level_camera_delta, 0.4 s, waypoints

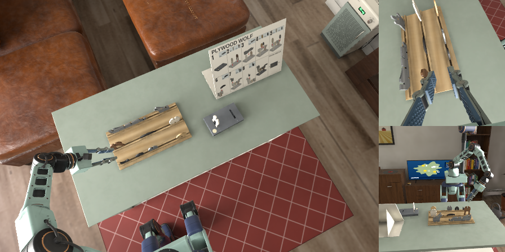R -359 995 137, 51 82 24, 43 0 -90, 30. Base. Camera 1153, 0 96 26, 100 0 0

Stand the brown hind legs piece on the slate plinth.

R480517544499499501500 B500500500
